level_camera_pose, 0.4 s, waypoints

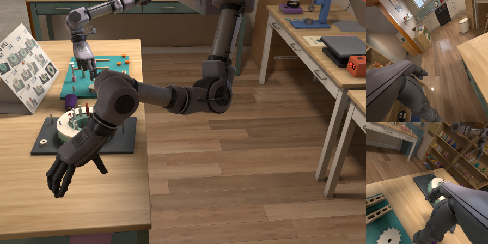R -395 797 1607, 1 100 5, 48 4 -88, 84, tips 15 -1 124, 25 96 126, 5 100 125, -11 40 66, -27 38 59. L -224 620 700, 0 100 0, 87 0 49, 96, tips 15 12 123, 26 -105 124, 5 -106 125, -16 -106 122, -40 -102 103. Base. Camera 947, 2 55 84, 100 -3 0
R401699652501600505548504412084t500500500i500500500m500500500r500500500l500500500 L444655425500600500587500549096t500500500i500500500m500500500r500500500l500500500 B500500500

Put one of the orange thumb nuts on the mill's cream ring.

R405701664499596527496526404052t500518500i498484500m500482500
